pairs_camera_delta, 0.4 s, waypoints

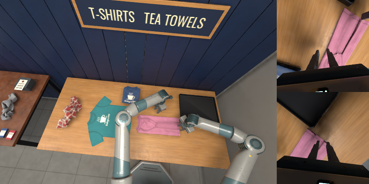R 369 312 1111, -3 45 89, 42 82 -40, 31. L 168 168 1150, -5 55 83, 43 76 -48, 32. Base. Camera 1970, 4 -47 -88

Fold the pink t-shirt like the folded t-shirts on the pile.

R: position x=-6 y=+29 z=-15 rotation rx=+6.1 ry=-10.8 rz=-26.0 | L: position x=+131 y=+29 z=-10 rotation rx=-0.4 ry=-16.3 rz=-23.2 grip=+1 | base forward=+0 left=+0 turn_left=+0.0
